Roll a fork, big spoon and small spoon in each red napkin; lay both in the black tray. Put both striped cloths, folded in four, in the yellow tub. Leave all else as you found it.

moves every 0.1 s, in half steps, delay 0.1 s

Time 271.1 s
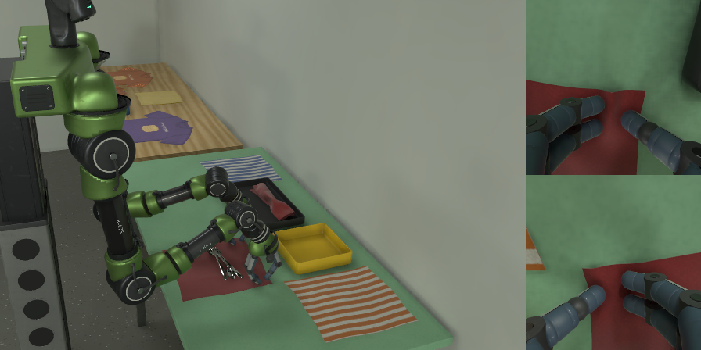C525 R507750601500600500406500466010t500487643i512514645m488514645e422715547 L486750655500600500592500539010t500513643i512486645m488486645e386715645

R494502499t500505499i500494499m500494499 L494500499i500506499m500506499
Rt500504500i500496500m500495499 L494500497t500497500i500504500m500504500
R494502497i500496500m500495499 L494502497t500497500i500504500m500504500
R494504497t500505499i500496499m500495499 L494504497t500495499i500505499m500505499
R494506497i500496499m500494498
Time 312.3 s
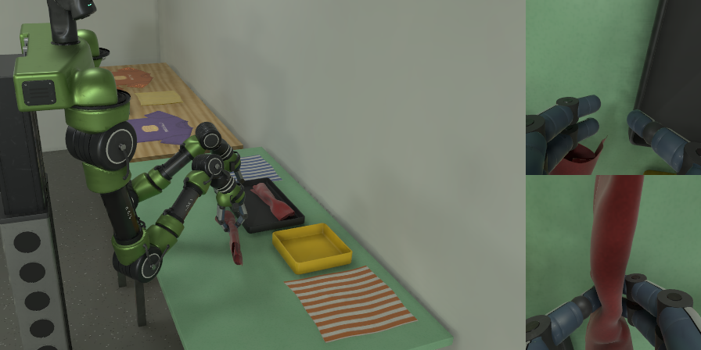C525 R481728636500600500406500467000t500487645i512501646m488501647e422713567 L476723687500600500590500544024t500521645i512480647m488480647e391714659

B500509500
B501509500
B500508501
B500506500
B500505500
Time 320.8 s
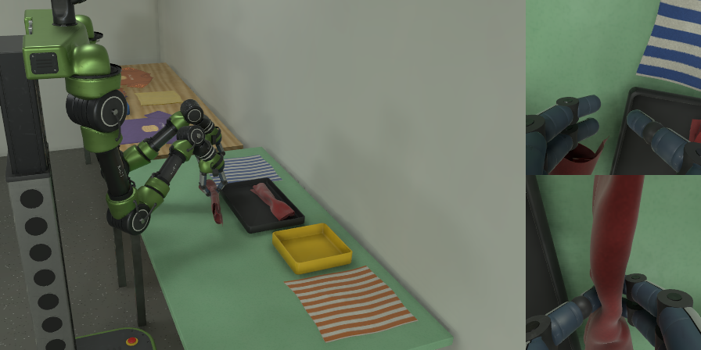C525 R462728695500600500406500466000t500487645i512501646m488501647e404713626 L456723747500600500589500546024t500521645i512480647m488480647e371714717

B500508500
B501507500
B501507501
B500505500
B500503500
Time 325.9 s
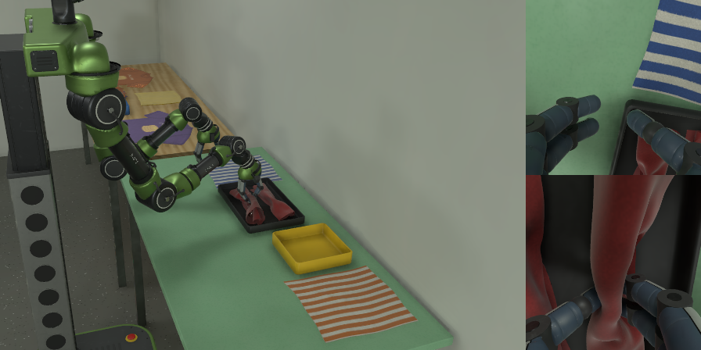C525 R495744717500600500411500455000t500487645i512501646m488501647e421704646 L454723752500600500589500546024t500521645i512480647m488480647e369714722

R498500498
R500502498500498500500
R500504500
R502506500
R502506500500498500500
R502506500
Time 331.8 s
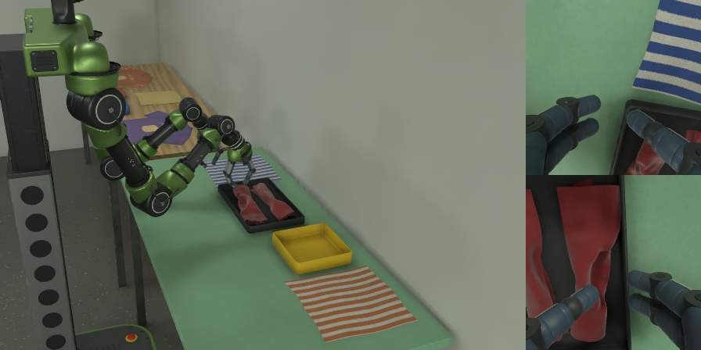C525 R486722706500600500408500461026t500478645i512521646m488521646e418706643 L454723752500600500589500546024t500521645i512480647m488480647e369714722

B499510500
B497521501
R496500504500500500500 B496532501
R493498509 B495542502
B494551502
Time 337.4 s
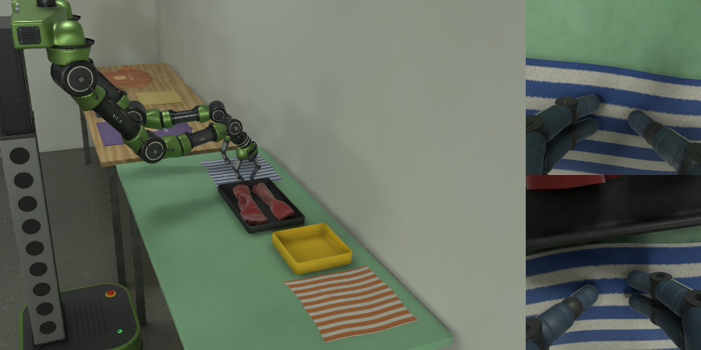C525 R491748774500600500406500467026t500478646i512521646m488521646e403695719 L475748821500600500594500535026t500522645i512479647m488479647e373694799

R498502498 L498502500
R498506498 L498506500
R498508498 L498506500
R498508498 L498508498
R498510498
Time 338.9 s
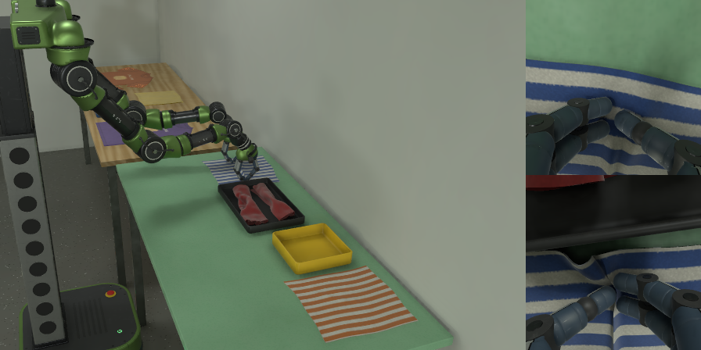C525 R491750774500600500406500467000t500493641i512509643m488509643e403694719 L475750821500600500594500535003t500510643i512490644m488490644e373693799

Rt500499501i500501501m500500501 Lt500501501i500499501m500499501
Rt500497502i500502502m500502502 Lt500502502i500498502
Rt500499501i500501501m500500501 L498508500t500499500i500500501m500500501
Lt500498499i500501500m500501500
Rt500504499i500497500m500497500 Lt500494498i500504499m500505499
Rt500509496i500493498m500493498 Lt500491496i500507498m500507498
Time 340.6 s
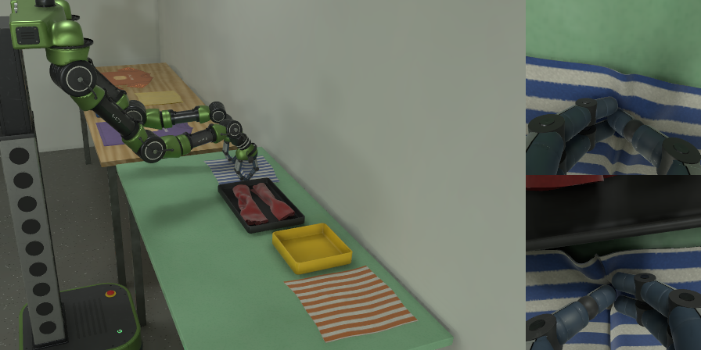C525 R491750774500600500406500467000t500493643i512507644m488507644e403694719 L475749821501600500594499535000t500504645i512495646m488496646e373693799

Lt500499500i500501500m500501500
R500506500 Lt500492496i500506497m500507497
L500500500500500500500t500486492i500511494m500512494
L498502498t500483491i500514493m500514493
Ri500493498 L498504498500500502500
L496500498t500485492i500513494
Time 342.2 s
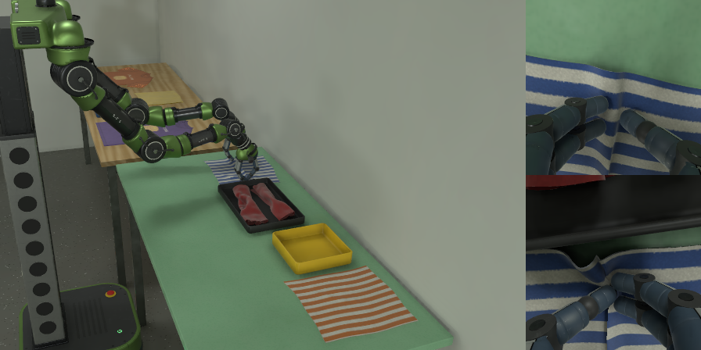C525 R491750774500600500406500467000t500494642i512507644m488507644e403694719 L476746822498600500593502536014t500516645i512485646m488485646e376690799

L504510502t500506500
L502514500
L500512500500500500500
L498514498
L498512498
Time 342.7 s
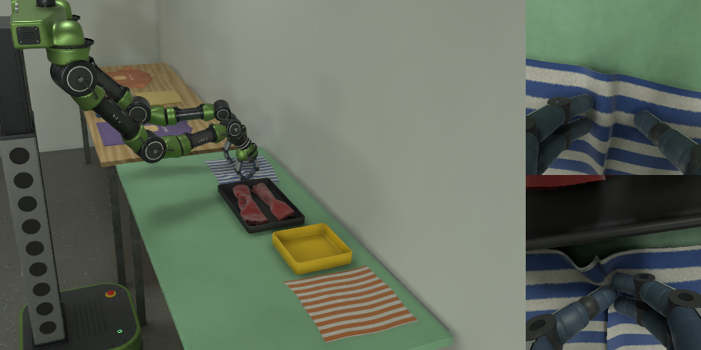C525 R491750774500600500406500467000t500494642i512507644m488507644e403694719 L478748822497600499593503536037t500527645i512473646m488474647e378689800

hold
R498506498
hold
Lt500502501
L496508498
hold
hold
hold
Lt500503501
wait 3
Lt500499500i500502500m500502500
Lt500493499i500506499m500506499
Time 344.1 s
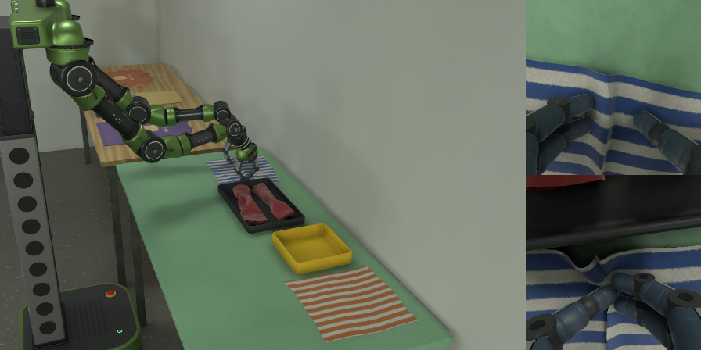C525 R491750774500600500406500467000t500494642i512507644m488507644e403694719 L478749822498600500593502536036t500527645i512473646m488473647e377689800

L496506498t500488496i500510497m500510497
L496506498t500487496i500509497m500510497
Lt500489497i500508498m500509498
L498504500t500495500i500504500m500505500
Lt500500502i500501501m500502501
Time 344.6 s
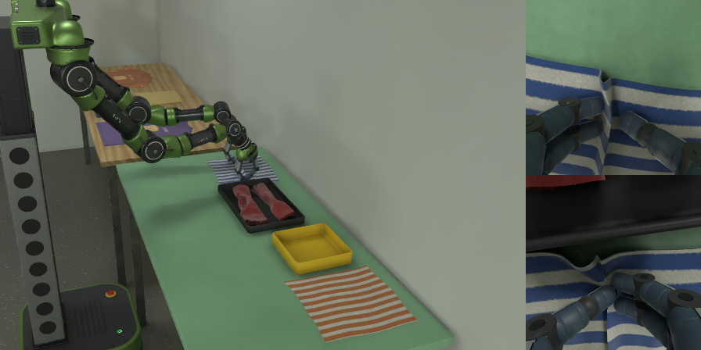C525 R491750774500600500406500467000t500494642i512507644m488507644e403694719 L478750822497600499593503536010t500512641i512485644m488485644e378689800

L498504500t500503502m500500501
L498506500t500503502i500499501m500499501
Lt500504502i500499501m500499501
Lt500505503i500498502m500498502
hold
Lt500505502i500498501m500498501
Lt500506502i500497501m500497501
Lt500508502i500495501m500495501
Lt500508502m500495501
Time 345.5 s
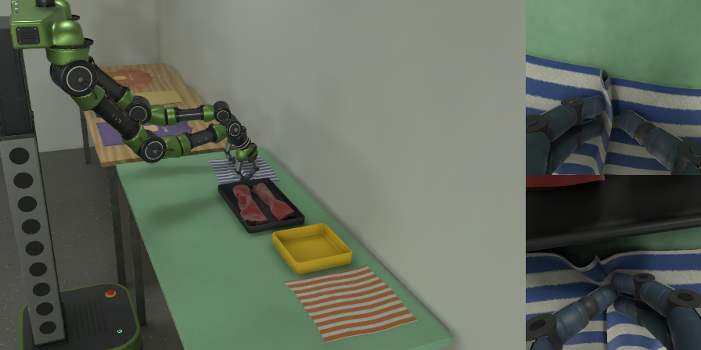C525 R491750774500600500406500467000t500494642i512506644m488507644e403694719 L478749822498600499593502536011t500513643i512484645m488485645e378689800

L496508498t500509502i500495501m500494501
Lt500509502i500495501m500495501
L496508498t500507502i500498501m500498501
Lt500501501i500501500m500501500
Lt500495499i500505499m500505499
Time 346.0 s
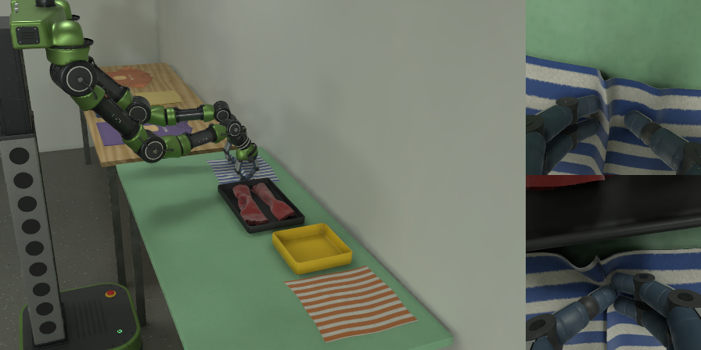C525 R491750774500600500406500467000t500494642i512506644m488507644e403694719 L478749822498600500593502536021t500518644i512480646m488481646e378689800

L498506500t500489496i500509497m500509497
Lt500487495i500511496m500511496
L496506498t500490496i500509497
Li500506499m500506499
L498502498t500496500
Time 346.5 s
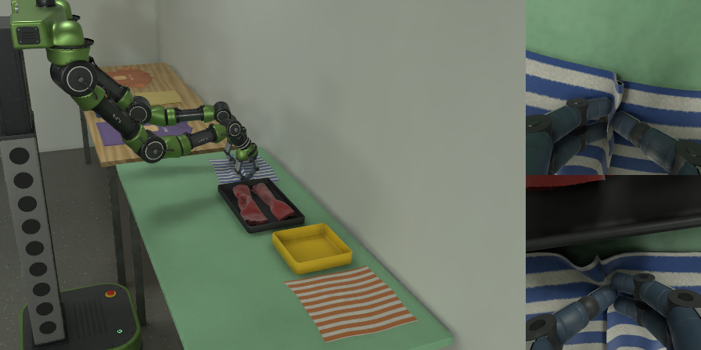C525 R491750774500600500406500467000t500494642i512507644m488507644e403694719 L478750822497600499593503536000t500507640i512490643m488491643e378689800

L498504500t500496499i500505499m500504499
L500506500i500504499m500504499
Lt500497500i500503500m500503500
Lt500499501i500502501m500501501
Lt500495498i500505499m500505499
Lt500494497i500507498m500506498
Lt500493497m500507498
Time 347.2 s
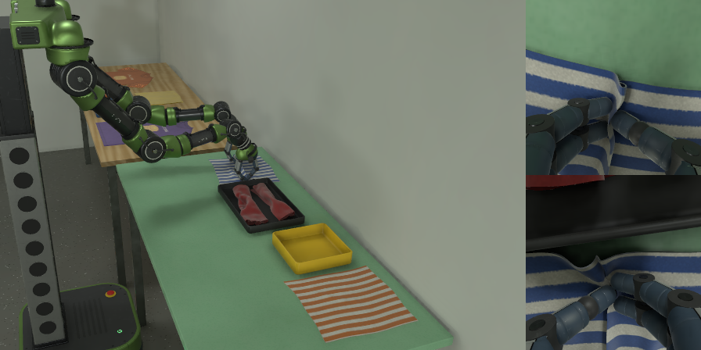C525 R491750774500600500406500467000t500493642i512506644m488507644e403694719 L478750822497600499593503536000t500506642i512491644m488492644e378689800

Li500507498
Lt500493497
L498506498
Li500508498
hold
Lt500492497
L498506500
Lm500507498
hold
Li500508497
Lt500491496
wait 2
R498502498 L498502498
R498492498e502484500 L498492498e502482500
R498474498e502466500 L498474498e502464500
R498452498e502448500 L498452500e502446502
R498430498e502440502 L496430498i500508497m500508497e504438502
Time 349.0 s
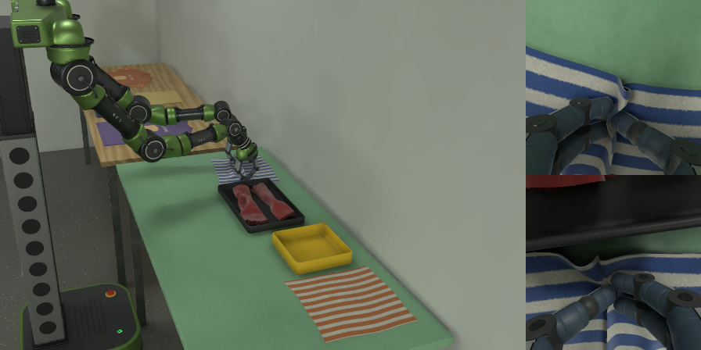C525 R491749774500600500406500467000t500494642i512506644m488507644e403693719 L478749822497600499593503536000t500506642i512492644m488492645e378687800

R496426498e504438502 L496426498e504436502
R496430498e504438502 L496430498e506436502
R498438498e504438504 L498436500t500491496e506436502
R498442500e504438504 L498442500e506436502
R500442500e504438502 L498442500e506436502
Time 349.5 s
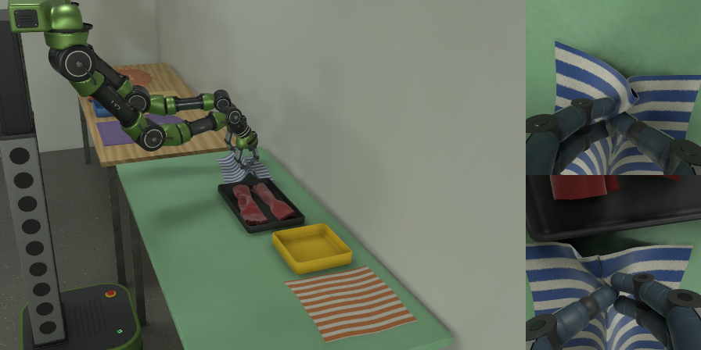C525 R491736774500600500406500467000t500494642i512506644m488507644e402682719 L478736822497600499593503535000t500506642i512493644m488492645e377676800

R498444498e504438502 L498444500i500508497e506436502
R498454498e504438502 L496454498e506436502
R498470498 L496470498e506452502
hold
hold
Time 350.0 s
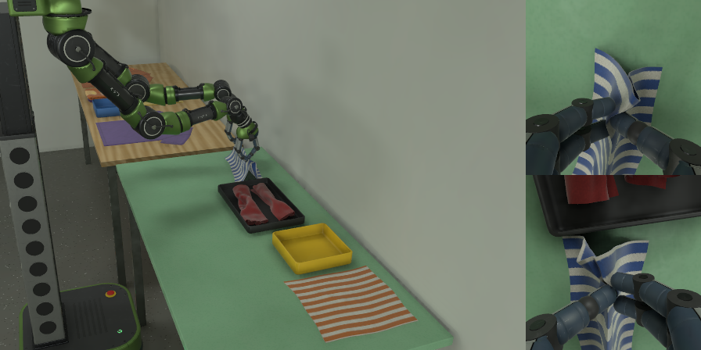C525 R491726774500600500406500467000t500494642i512506644m488507644e402670719 L478726822497600499593503536000t500506642i512493644m488492645e377665800

hold
hold
L498496500
hold
hold
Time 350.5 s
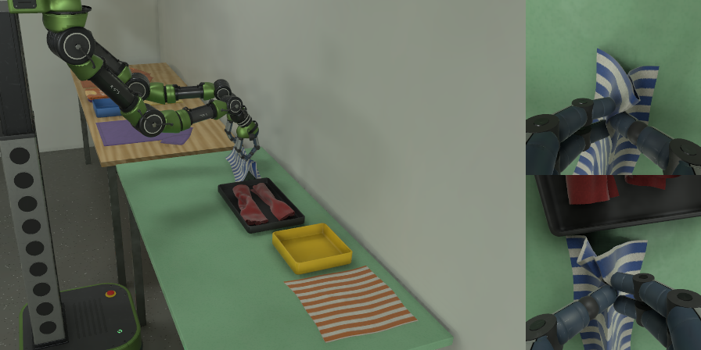C525 R491726774500600500406500467000t500494642i512506644m488507644e403669719 L478726822497600499593503535000t500506642i512493644m488492645e377664800

hold
R496490498500502500500 L496490498
R496482498500504500500 L494482498500502500500
R494474498500506500500 L490474499500502498500
R492472499500506500500 L486470499500504498500
R490468499500506500500 L482468499500504498500
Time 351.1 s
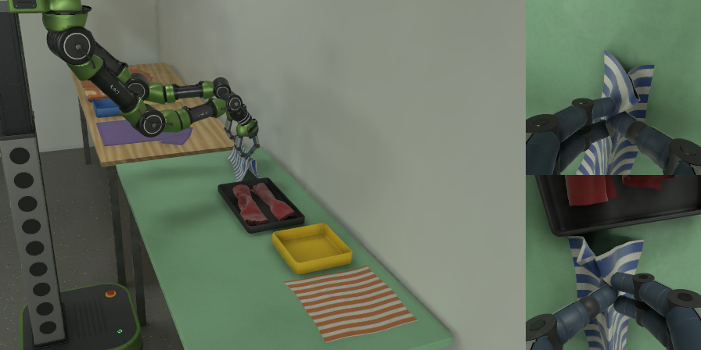C525 R491723774500600500405500469000t500494642i512506644m488507644e402670719 L477723822497600499594503535000t500506642i512493644m488492645e377665800

R488468499500506500500 L482466497500504496500
R486468499 L478468497
R482468497 L474468498502502496500
R480470497500500498500 L470470496502500496500
R476472498502500496500 L466472496502500494500
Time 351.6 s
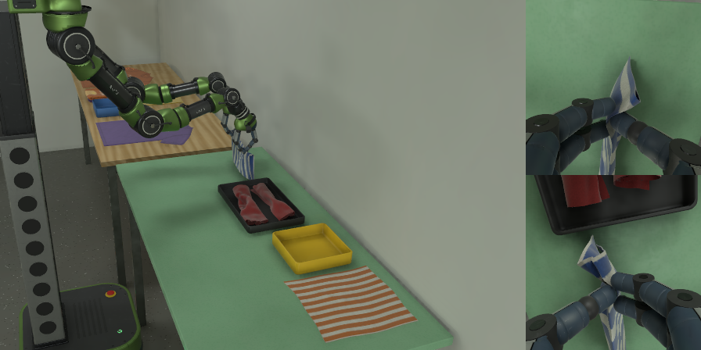C525 R488718774500600500404500472000t500494642i512506644m488507644e401670719 L473717822500600500594500533000t500506642i512493644m488492645e372669799

R472476498502498494500 L464476496502498494500
R470478498502496494500 L464480496502498494500
R470484498502494494500 L464484496502498496500
R472486498502494494500 L466484496504498496500
R472490498502494494500 L468488498504496496500
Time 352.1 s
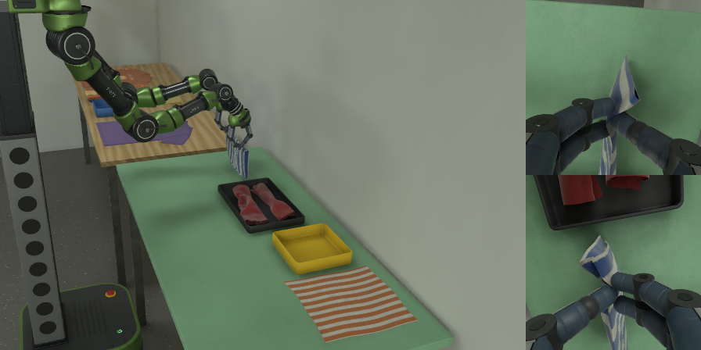C525 R483713774504600501405504470000t500494642i512506644m488507644e396674717 L467713821504600501594496534000t500506642i512493645m488492645e365674798

R476490500502494494500 L470492498502496496500
R482494499 L478494497
hold
hold
hold
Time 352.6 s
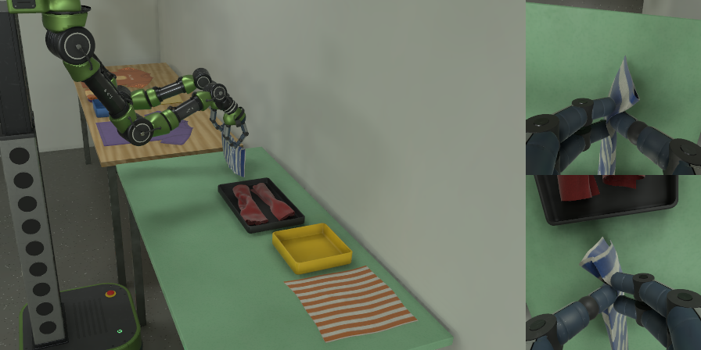C525 R480712774507600502406507467000t500494642i512506644m488507644e392677715 L463712821506600502593494535000t500506642i512493645m488492645e360677797

hold
hold
hold
hold
hold
hold
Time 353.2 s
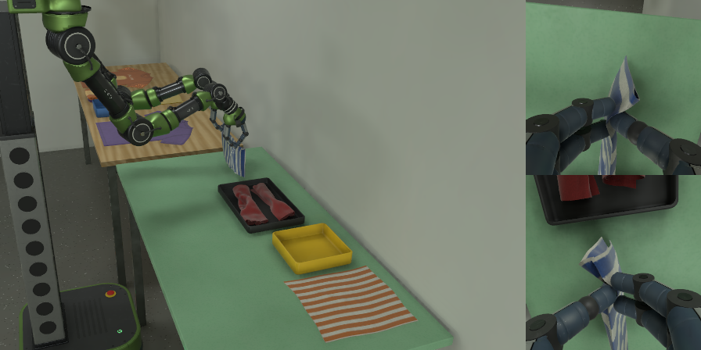C525 R480712774507600502406507467000t500494642i512506644m488507644e392677715 L463712821506600502593494535000t500506642i512493644m488492645e360677797

hold
R492502499502498500500 L492502499502500498500
R486504497502498498500 L484506497
R478508495 L478508495502500496500
R476508496502498496500 L474510496502500496500
R476510496 L474510496502500496500
R476512496502498496500 L472510496502500496500
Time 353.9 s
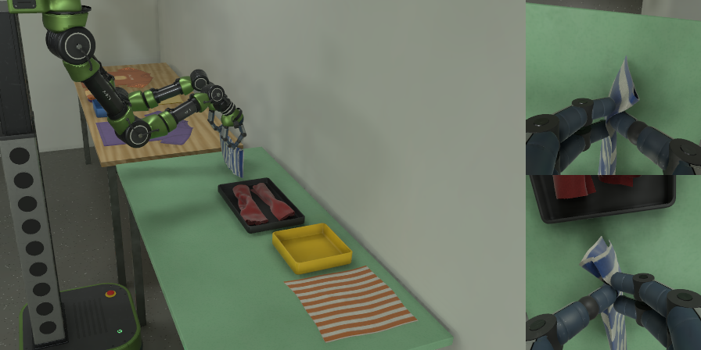C525 R478713774508600503406508466000t500494642i512506644m488507644e390678714 L460713821508600503593492535000t500506642i512493645m488492645e357679796

R476510496502498496500 L472512496502500496500
R474512494502498496500 L472512494502500496500
R472512494502498496500 L470512494502500496500
R470512494502498496500 L469512492504500494500
R467514492502498496500 L465514492
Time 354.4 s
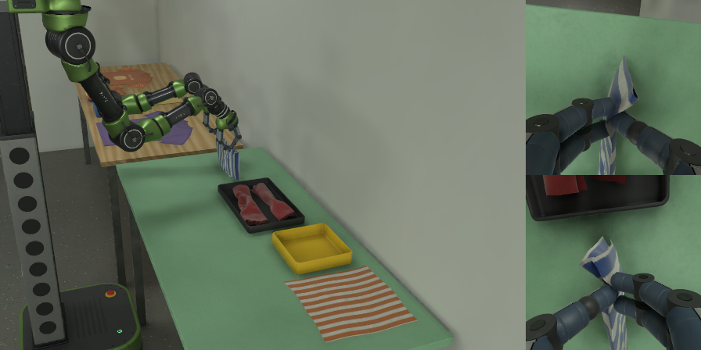C525 R473716773510599504407511465000t500494642i512506644m488507644e385681711 L455716820510599504593489535000t500506642i512493645m488492645e350682795

R467514490504498494500 L465516492504498494500
R465518488504500494500 L465518490504498494500
R465518488503500492500 L463520490503500492500
R461520488503500492500 L461520488503500492500
R459520489503500492500 L459520489503500492500
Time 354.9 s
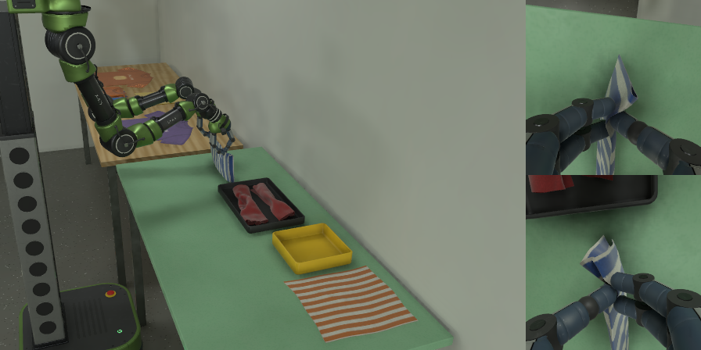C525 R467719771514599506408516464000t500494642i512506644m488507644e378684706 L449719818515599506592484536000t500506642i512493645m488492645e341686793

R459520487503500492500 L457520489503500492500
R457522487503500492500 L457522487503500490500
R457524485503500490500 L457524487503500490500
R457526485503500490500 L457524485503500490500
R457526485503500490500 L457526485503500490500
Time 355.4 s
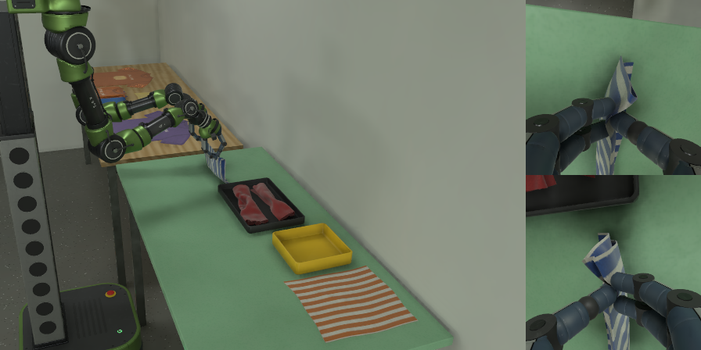C525 R459724769520598508409522465000t500494642i512506644m488507644e370688700 L441724816521597508591477535000t500506642i512493645m488492645e329689791

R457528485505500490500 L457526485503500490500
R457530485505500490500 L457530485503500490500
R459530485505500488500 L459530485505500490500
R459530485503500490500 L459530485505500490500
R459530485503500490500 L459530485505500490500
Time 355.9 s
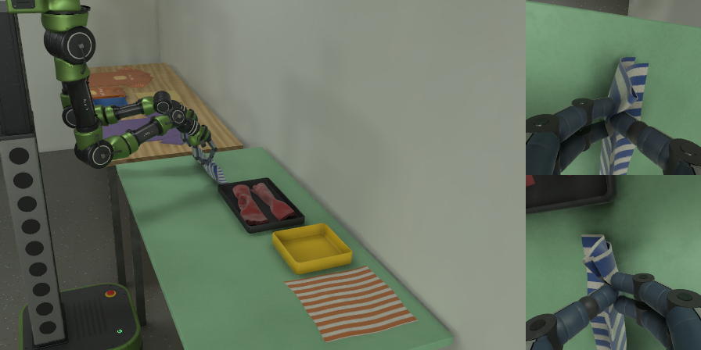C525 R451729767527596511411529465000t500494642i512506644m488507644e361690692 L433729814527596511589471534000t500506642i512493645m488492645e317690788

R459530485503500490500 L459530487503500490500
R461528482505500490500 L461530486503500490500
R461528484503500490500 L461528484503500490500m500509497
R463526484503500492500 L463528484503500490500
R463526486503500492500 L463526486503500492500
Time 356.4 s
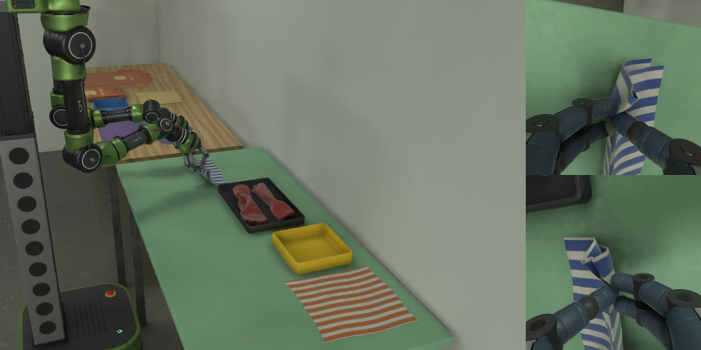C525 R444735764534593513413536466000t500494642i512506644m488507644e354690685 L426735811534593513587464534000t500506642i512493645m488492645e306690787

R465526486504500494500 L465526488503500492500
R467524486504500494500 L465524488504500494500t500490495i500508497
R469524486502500494500 L467522486502502494500
R469522486502500494500 L469520486502502494500
R471520486502500494500 L471520488502500494500m500509496
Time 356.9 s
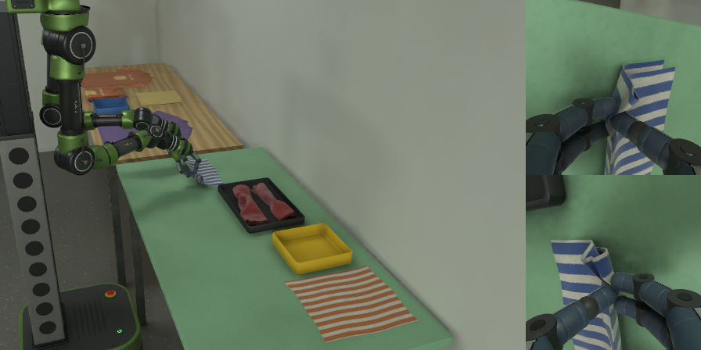C525 R437740762538591515415541467000t500494642i512506644m488507644e349690678 L419740809539591515585458533000t500506643i512494645m488493645e297689786

R471516488 L471518488
R473514488502500496500 L471516490
R473512488 L471512490502500498500
R473512490502500498500 L473510490
R473510490 L473510490
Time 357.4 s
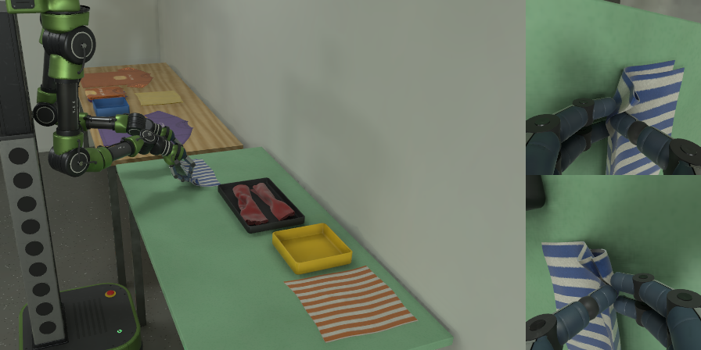C525 R432744759541590516416544468000t500494642i512506644m488507644e346689674 L414744807541590516584456532000t500506643i512494645m488493645e291687787

R475510490 L475510490500500498500
R475508490 L475508492
R477506489500500498500 L477506491500500498500
R483504491 L484504493
R490502495
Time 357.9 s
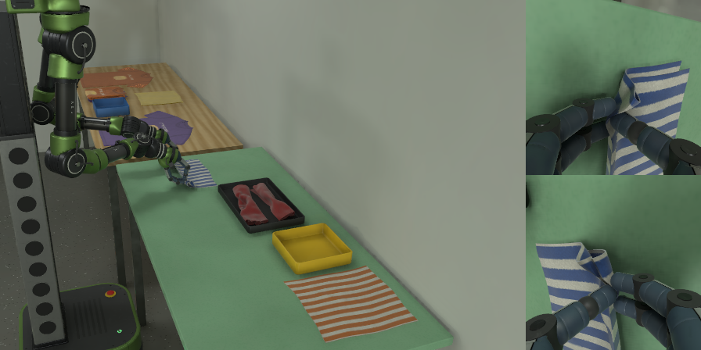C525 R427746758542589517417545468000t500494642i512506644m488507644e345688670 L409746805542589516583455532000t500506643i512494645m488493645e286686787

hold
hold
L498500500
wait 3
L498500500
L498500502
hold
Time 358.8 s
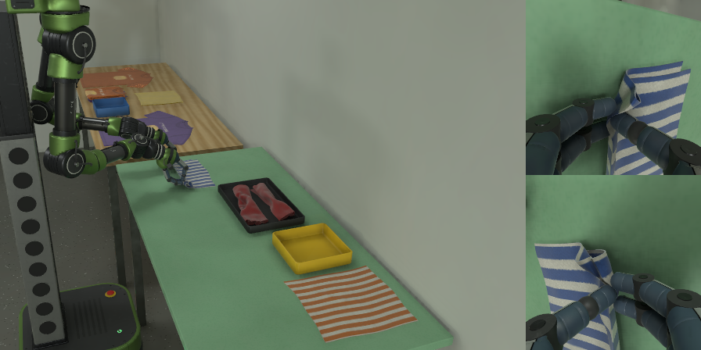C525 R426746757542589517417545468000t500494642i512506644m488507644e345688669 L408746804543589516583454532000t500506643i512494645m488493645e286686787

hold
hold
R496500498498500504500 L496500498500500504500
R494502496499500508500 L494500496499500508500
R492502497497500510500 L492500495497500510500
R492502497495500512500 L490500493495500512500
